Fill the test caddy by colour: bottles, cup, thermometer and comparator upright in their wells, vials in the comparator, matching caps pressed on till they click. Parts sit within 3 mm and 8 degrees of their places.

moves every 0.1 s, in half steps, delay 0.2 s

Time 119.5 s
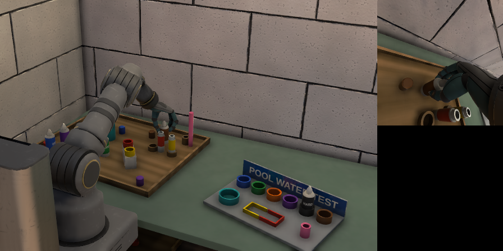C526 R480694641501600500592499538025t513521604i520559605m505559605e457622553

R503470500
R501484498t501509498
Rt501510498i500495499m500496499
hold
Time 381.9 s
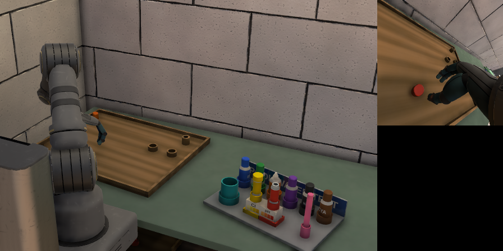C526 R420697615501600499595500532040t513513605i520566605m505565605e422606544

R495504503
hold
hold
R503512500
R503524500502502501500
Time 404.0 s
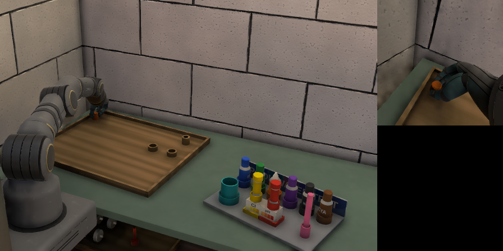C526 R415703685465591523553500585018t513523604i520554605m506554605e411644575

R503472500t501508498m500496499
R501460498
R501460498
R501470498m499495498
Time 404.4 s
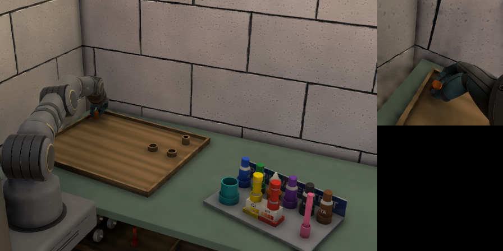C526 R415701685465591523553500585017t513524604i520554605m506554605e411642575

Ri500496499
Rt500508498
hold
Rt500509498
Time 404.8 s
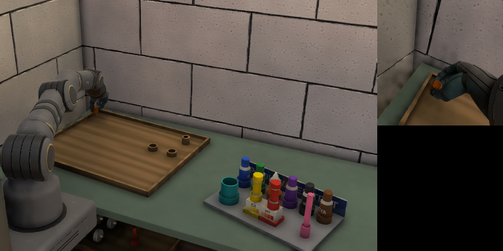C526 R415696685465591523553500585017t513524604i520554605m505553605e411640574

Ri499496499
R509492492
R524484480500502500500
R546472462500506500500t501509498
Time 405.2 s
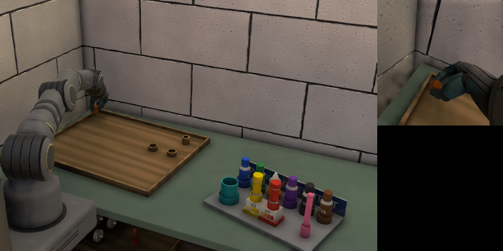C526 R415696685465591522553500585017t513524604i520554605m505553605e411639574

R568462442500510500500i499495499
R586458423500512500500
R597464411500514500500t500510497m500495498
R602472405500514500500
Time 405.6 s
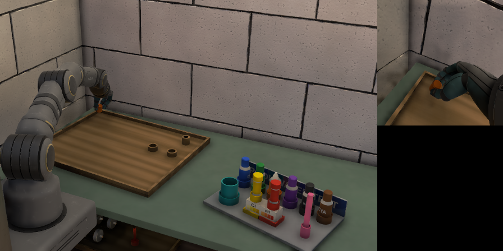C526 R423692679465591524557500582016t513525604i520554605m505553605e414624569

R605480405498514499500
R605482405498514499500
R605482405498514499500
R605482405498514499500t501508498
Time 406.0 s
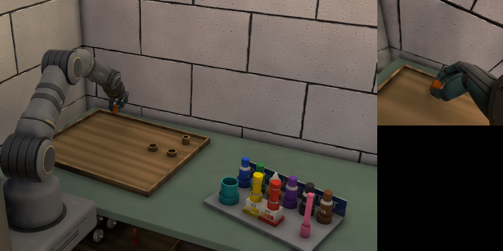C526 R440687663468591527563499577016t513525604i520554605m505553605e422610560

R605482405498514499500t500506499i499496499m500496499
R605484408498514499500
R605484408498516499500
R605484408499516502500
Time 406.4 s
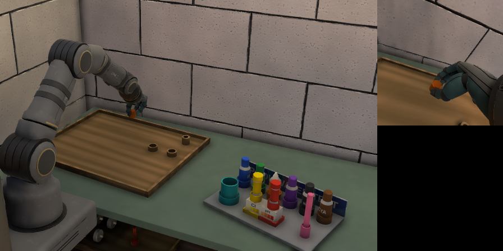C526 R457684648471591530570499572017t513524604i520554605m505553605e430603549

R607482406499516502500
R607482406500514500500
R607482406498514499500
R604482406498514499500
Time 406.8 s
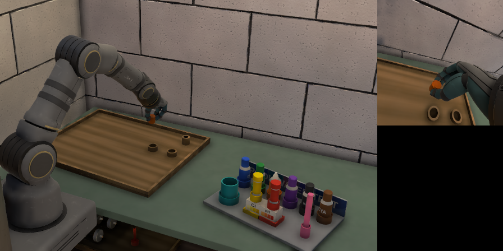C526 R475682632474591532576499565017t513524605i520554605m505553605e437599539

R605482408498514499500
R605482408498514499500
R605484408500516500500
R605484408500516500500
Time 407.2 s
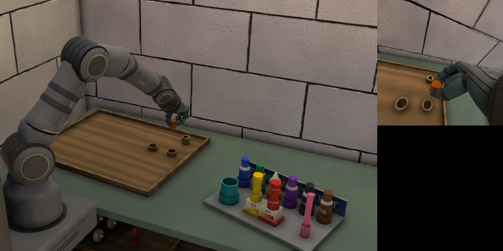C526 R493679617477591533581499559017t513524605i520554605m505553605e442598530

R604484406500516500500
R605482408498514499500
R605482408498514499500
R605482408498514499500
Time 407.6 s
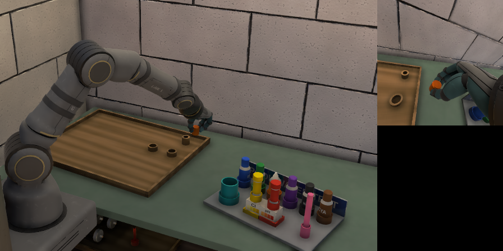C526 R511676601480591535586499551017t513524605i520554605m505553605e446599523

R605484408498516499500
R604482406500516497500
R605482408500516497500
R605486408500516500500
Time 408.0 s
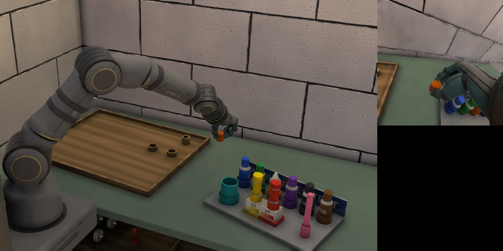C526 R529673586484592536590499544017t513524605i520554605m505553605e451602519

R605490408500514500500
R600504411498514499500
R593526416498514499500
R581542429500512497500
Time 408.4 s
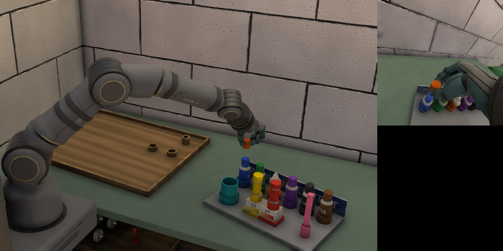C526 R547671570487592537593498536017t513524605i520554605m505553605e458609516

R564544443501510498500
R542532464
R522518482498504499500
R509506495498502499500
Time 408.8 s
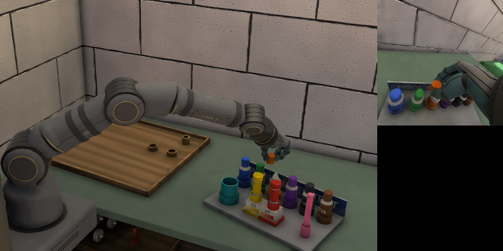C526 R560677558490592538595498530017t513524605i520554605m505553605e466620514

hold
hold
hold
R499500502
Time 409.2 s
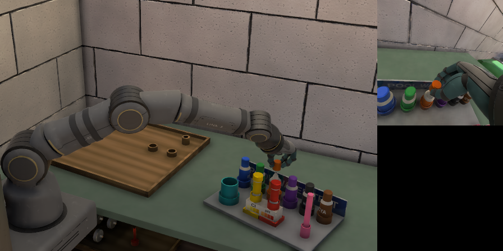C526 R562678557491592538596498529017t513524605i520554605m505553605e466621514

hold
R499506502496500499500
R500510503493500499500
R500514503
R500514503
R499514502
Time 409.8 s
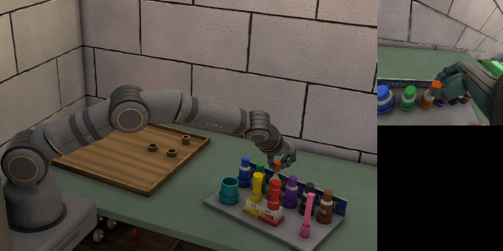C526 R562680557491593535596498529017t513524605i520554605m505553605e466621515

R499514502
R500516500
R500518500
R500520500
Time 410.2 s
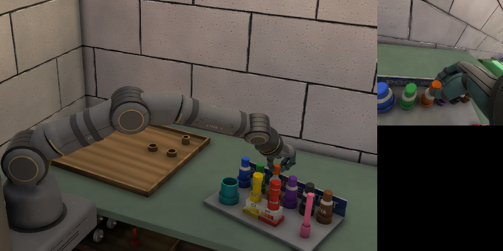C526 R562682557491593535596498529017t513524605i520554605m505553605e467622515

R499518502t500506498i500498499m500498499
R499514502500496500500t500502500i500499500m500499500
R500506500500494500500t500499500i500501500m500501500
Rt500498500i500501500m500501500
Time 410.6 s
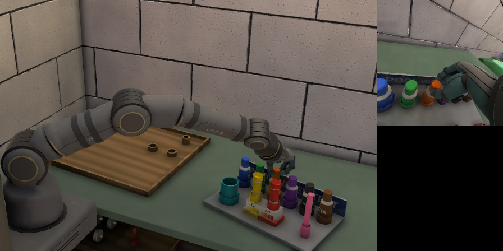C526 R562686557491593535596498529017t513524605i520554605m505553605e467623515

R500498500t500498500i500502500m500502500
R499480502t500498500i500503500m500503500
R500464503498500499500t500495500i500506500m500507500
R500456503494500498500
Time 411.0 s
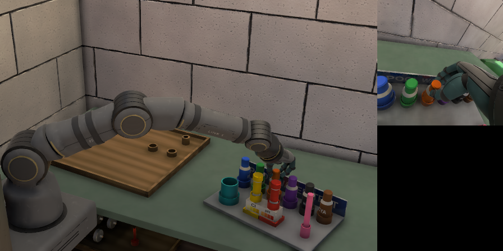C526 R562685557490593535595498531022t513521605i520557605m505555605e468624515

R499462502487500497500
R498476506477500494500
R497492507468500492500
R498502509462500490500
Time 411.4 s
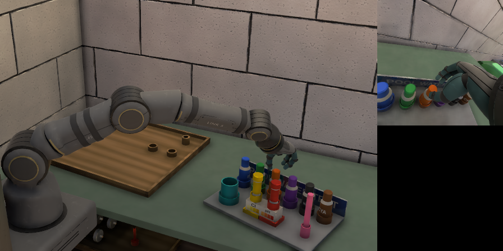C526 R562679557492595529595499531031t513517605i520561605m505561605e466621517

R497506507460500489500
R498506506465500490500
R498504506473500491500
R499502504484500495500
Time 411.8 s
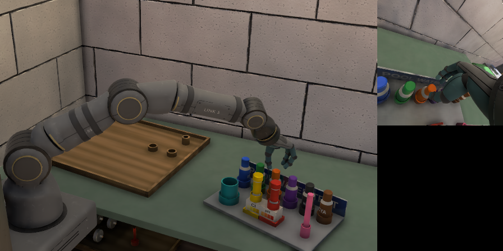C526 R561680557498600508595500531032t513517605i520562605m505561605e464619524

hold
hold
Rt500505500i500498500m501497500
Rt500507500i500495500m501495500
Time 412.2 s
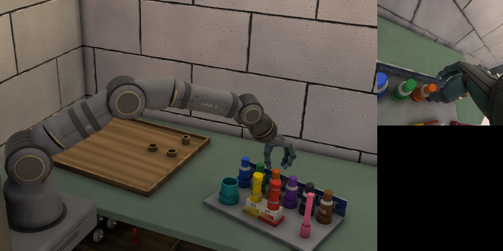C526 R561680557500600501595500531032t513517605i520562605m505561605e463619527

hold
Rt500506500i500495500m500495500
Rt500505500i500495500m500495500
Rt500505500i500495500m500495500
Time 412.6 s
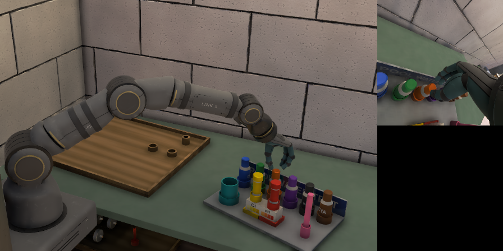C526 R561680557500600501595500531020t513524605i520557605m506556605e463619527

Rt500505500i500495500m500495500
Rt500505500i500495500m500495500
Rt500505500i500495500m500495500
Rt500505500i500495500m500495500
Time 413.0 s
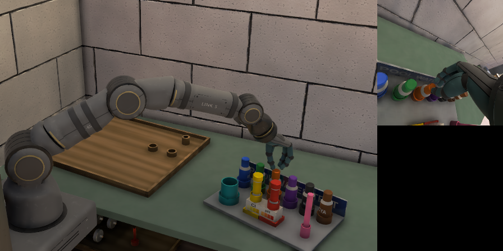C526 R561680557500600501595500531008t513529605i520551605m506550605e463619527

Rt500506500i500495500m500495500
Ri500495500m500495500
R500500500t500502499i500498499m500499499
R500504500t500507498i499496499m499496499
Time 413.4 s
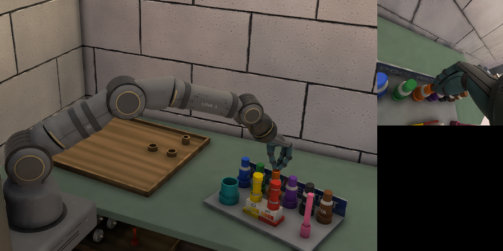C526 R561680557500600501595500531000t513535605i520545606m506544606e463619527

R500508500t501511496i499495498m499494497
R500510500t501509497i499496499m499495498
R500510500t500504499i500498499m500498499
hold
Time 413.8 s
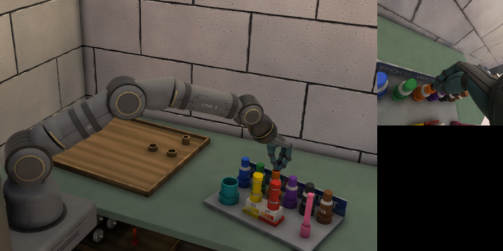C526 R562681557500600501595500531000t513537604i520543605m505543605e463620527

Rt501507497i499496498m500496498
Rt501511495i498495498m500494497
hold
Rt501510496
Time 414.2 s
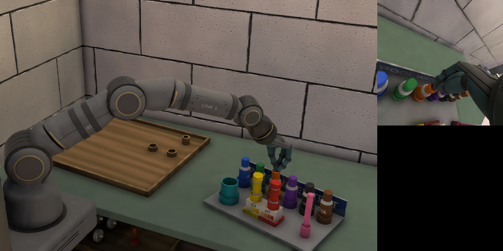C526 R562682557500600501595499531000t513538604i520543605m506543605e463620527

Rm499495498
R499508502
R499514502
R499520502499500502500
R500526500
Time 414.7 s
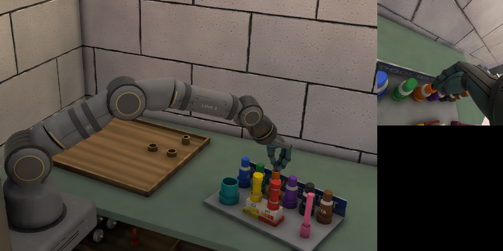C526 R562682557500600501595499531000t513538604i519543605m506542605e463620527

R500530500
R500534500
hold
hold
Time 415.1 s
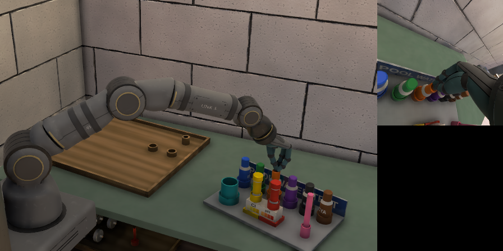C526 R562682557501600501595499531000t513538604i519543605m506542605e463620527

R500528500
R500520500
R500512500
R500506500
R500504500
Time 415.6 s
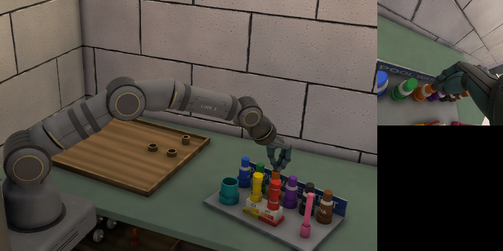C526 R562682557501600501595499531000t513538604i519543605m506542605e463620527

hold
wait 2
R497482500
R497458500m499496498
R494420495t500496501i501507502m500508502
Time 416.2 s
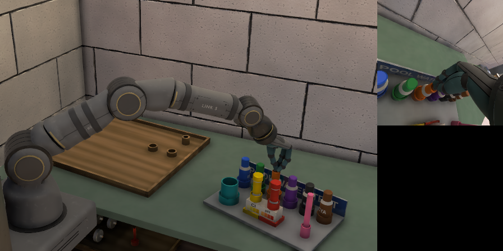C526 R562682557500600500595500531000t513538604i519543605m506542605e463620527

R489390491500502500500t499471503i503526503m501530503
R483372486t500462502i503540501m500544501
R480366484500504500500t500457498i501537498m499536499
R478370482i498524496m499522497
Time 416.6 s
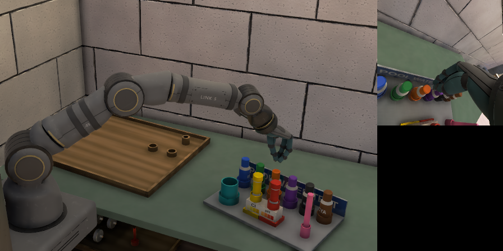C526 R560669556500600501595500531020t513525606i521558608m506558608e460615526

R479382481m500510497
R473420476500504500500
R467464471500506500500
R463506470m500501500
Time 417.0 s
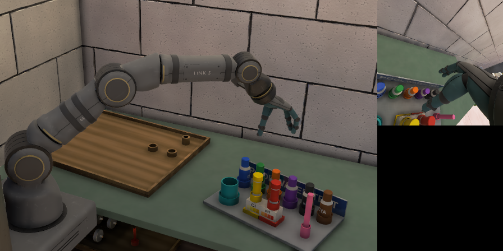C526 R557648553500600501596500530080t513491604i520588605m506588605e456609524

R467528474500504500500
R478528482
hold
hold
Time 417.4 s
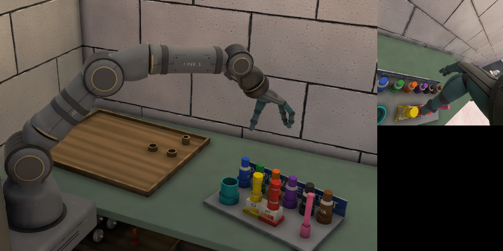C526 R551648548500600501596500527080t513490603i520588605m506590605e450602522

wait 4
R500500503
hold
hold
R499500502
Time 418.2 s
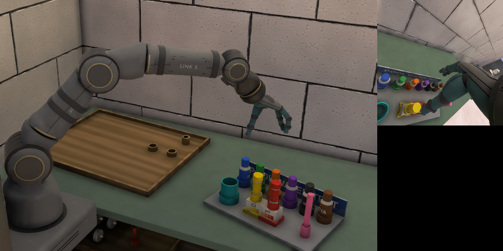C526 R551649548500600501596500526080t513490603i520588605m506590605e449601522

hold
hold
hold
hold
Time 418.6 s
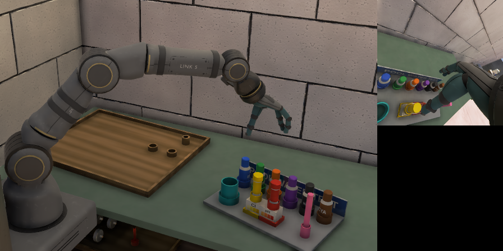C526 R550649548500600501596500526080t513490603i520588605m506590605e449601522

hold
hold
hold
hold
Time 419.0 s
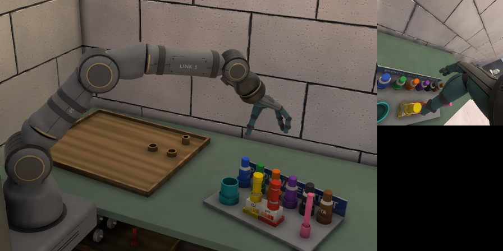C526 R550649548500600501596500526080t513490603i520588605m506590605e449601522

done
